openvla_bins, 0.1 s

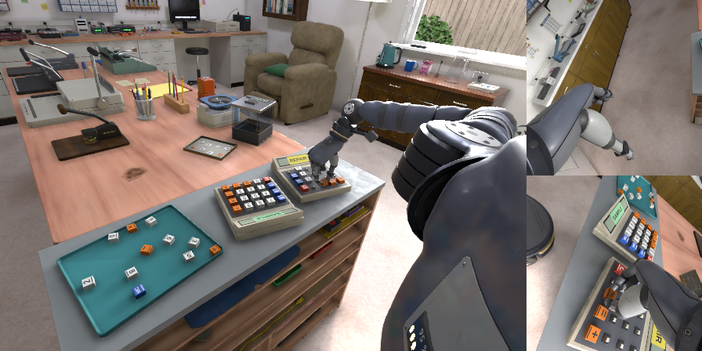R 188 14 876, 10 80 59, -92 31 -26, 7, tips 15 32 124, 15 62 125, 6 45 63, -10 42 56, -22 42 51. L -271 202 102, -6 83 55, 98 15 -13, 96, tips 15 12 123, 21 -106 124, 4 -106 125, -13 -107 122, -28 -104 102. Base. Camera 534, 6 -83 -55

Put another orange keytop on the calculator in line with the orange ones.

128 129 129 128 128 128 0 127 123 130 126 133 130 128 128 128 128 128 128 128 128 128 128 128 128 128 128 128 255 128 128 128 128 128 128 128 128 128 128 128 128 128 128 128 128 128 128
